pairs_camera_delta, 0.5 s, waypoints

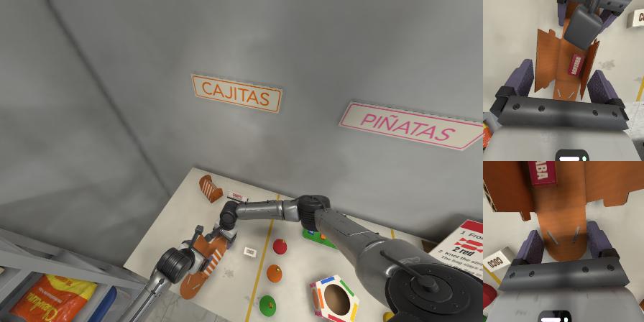R -87 363 797, -24 86 46, -83 -42 36, 75. L -168 362 677, 19 30 94, 83 47 -31, 93. Base. Camera 861, 0 -65 -76

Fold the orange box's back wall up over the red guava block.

R: position x=+0 y=+0 z=+0 rotation rx=+0.0 ry=-0.1 rz=-0.1 grip=-3 | L: position x=-2 y=+20 z=+6 rotation rx=-1.9 ry=+2.1 rz=-1.8 grip=-40 | base forward=+0 left=+0 turn_left=+0.0
